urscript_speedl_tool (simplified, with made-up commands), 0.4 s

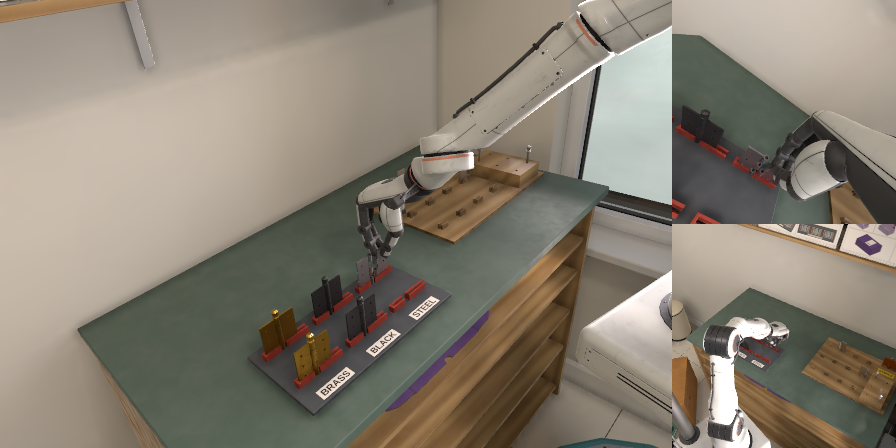R 34 587 868, -6 100 4, -68 -7 73, 0, tips 21 55 176, 34 73 177, 9 74 177, -14 61 79, -31 59 72. Base. Camera 671, -6 51 86, 99 11 0

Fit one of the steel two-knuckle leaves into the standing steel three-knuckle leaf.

speedl(in_tool([0.023, 0.000, 0.000, 0.00, 0.00, 0.00]), a=5)
rq_move(254)
set_thumb([0.000, 0.000, 0.000])
set_index([0.000, 0.000, 0.000])
set_middle([0.000, 0.000, 0.000])
set_ring([0.000, 0.000, 0.000])
set_little([0.000, 0.000, 0.000])
set_base([0.000, 0.000, 0.000])
